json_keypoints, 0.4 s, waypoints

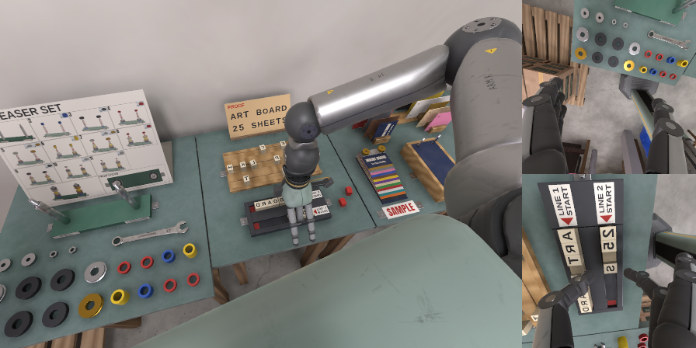R 356 -226 879, -8 1 -100, -99 15 8, 43, tips 0 -31 145, 23 95 135, 0 30 146, -23 94 136. L 347 444 1177, 0 0 -100, 0 -100 0, 126, tips 0 76 145, 23 -74 147, 0 -74 147, -23 -74 147. Base. Head -23 56. Camera 118 -27 1509, 51 -22 -83, -39 -92 0
{"right": {"points": [365.3, -227.7, 998.9, 387.0, -231.0, 876.7, 324.8, -221.8, 881.8], "thumb": [0.0, -31.1, 144.5], "index": [23.0, 95.1, 135.4], "middle": [0.0, 29.7, 146.4], "ring": [-23.0, 94.4, 135.8]}, "left": {"points": [347.1, 444.0, 1296.9, 346.6, 370.7, 1177.1, 346.9, 516.8, 1176.8], "thumb": [0.0, 75.7, 144.9], "index": [23.0, -74.1, 146.5], "middle": [0.0, -74.1, 146.5], "ring": [-23.0, -74.1, 146.5]}, "base": [0.0, 0.0, 0.000], "head": [-0.402, 0.978]}

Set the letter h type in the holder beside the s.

{"right": {"points": [492.6, -165.8, 1002.9, 515.4, -169.8, 880.8, 451.4, -160.9, 885.7], "thumb": [0.0, -31.8, 144.5], "index": [23.0, 103.2, 128.3], "middle": [0.0, 30.4, 146.3], "ring": [-23.0, 103.1, 129.4]}, "left": {"points": [347.7, 444.2, 1296.6, 347.2, 370.9, 1176.7, 347.6, 517.0, 1176.4]}, "base": [-0.1, -0.1, 0.000], "head": [-0.400, 0.977]}
